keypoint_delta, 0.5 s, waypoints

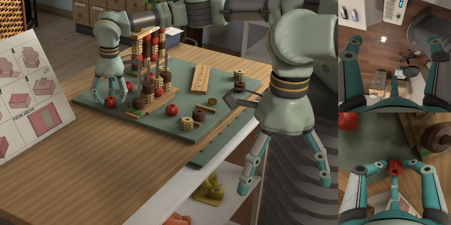R -160 781 1518, 1 100 0, -1 0 -100, 40, tips 0 -28 146, 24 14 146, -24 14 146. L 199 516 759, 0 100 0, -19 0 98, 142, tips 0 82 147, 71 -41 147, -71 -41 147. Base. Camera 826, 2 48 88, 100 -3 0

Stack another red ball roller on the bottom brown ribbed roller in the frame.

R500509500499500477500501521t500523490i472484485m528484484 L500500500500500500500500500 B500500500
